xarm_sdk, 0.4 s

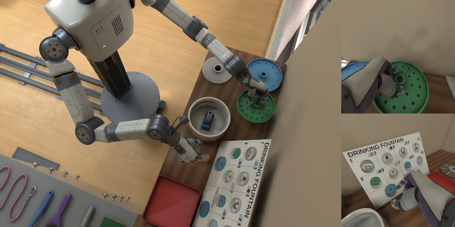R 724 -92 172, 32 59 -75, 88 -47 0, 19, tips 16 23 124, 15 70 126, 6 43 74, -10 40 66, -22 39 60. L 760 257 84, 45 -38 -81, -64 -77 0, 16, tips 15 -24 124, 15 -67 125, 7 -44 64, -10 -42 57, -22 -41 52. Base. Camera 800 -304 1177, -26 22 -94, 73 69 -4
right.set_servo_cartesian([724.3, -91.5, 172.0, 179.8, -41.7, 61.9])
right.set_gripper_position(165)
right.move_thumb(15.6, 23.2, 124.2)
right.move_index(15.2, 70.3, 125.5)
right.move_middle(6.1, 43.4, 73.8)
right.move_ring(-9.9, 40.3, 65.8)
right.move_little(-21.5, 39.3, 59.9)
left.set_servo_cartesian([759.6, 256.7, 83.7, -179.9, -36.1, -39.8])
left.set_gripper_position(144)
left.move_thumb(15.0, -24.4, 124.3)
left.move_index(14.7, -66.8, 125.4)
left.move_middle(6.7, -44.5, 63.5)
left.move_ring(-9.8, -41.6, 56.9)
left.move_little(-21.7, -41.5, 51.5)
base.move(0.0, 0.0, 0.0)

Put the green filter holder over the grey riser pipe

right.set_servo_cartesian([724.5, -91.2, 172.1, 179.9, -41.7, 61.9])
right.set_gripper_position(163)
right.move_thumb(15.8, 22.5, 124.3)
right.move_index(15.0, 70.0, 125.5)
right.move_middle(6.1, 43.4, 73.9)
right.move_ring(-9.9, 40.4, 65.2)
right.move_little(-20.9, 39.0, 59.2)
left.set_servo_cartesian([754.8, 248.2, 100.5, -179.9, -36.2, -40.6])
left.set_gripper_position(13)
left.move_thumb(17.0, -41.3, 120.3)
left.move_index(18.0, -48.7, 120.4)
left.move_middle(6.7, -44.5, 63.3)
left.move_ring(-10.8, -43.0, 55.6)
left.move_little(-21.3, -41.5, 51.3)
base.move(-0.1, 0.0, 0.0)
